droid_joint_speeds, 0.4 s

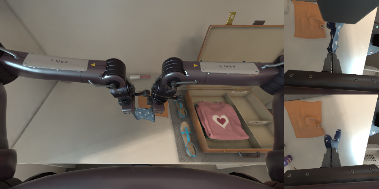R joints 95 33 -99 117 -73 -7 82, 429 -54 317, 16 14 -98, -99 0 -16, 2. L joints 104 30 -109 117 -66 -4 86, 429 50 317, 17 -13 -98, -98 0 -17, 2. Torso joints 891. Base. Head 0 52. Camera 133 3 815, 62 0 -79, 0 -100 0

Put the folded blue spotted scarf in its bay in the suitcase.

[0.00, -0.01, 0.00, -0.01, 0.00, 0.00, 0.00, 1.00, 0.00, 0.01, 0.00, 0.00, 0.00, 0.00, -0.01, 1.00, 0.000, -0.080, -0.268, -0.008, 0.00, 0.00]
